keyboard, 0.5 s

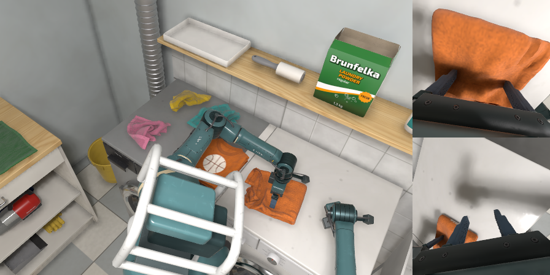R 453 1033 514, 23 93 30, 17 26 -95, 56. L 298 1124 694, 0 100 0, -42 0 -91, 105. Base. Camera 1998, 1 75 66, 100 -1 0

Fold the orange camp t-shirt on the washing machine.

L> a1 f1 s3 q2
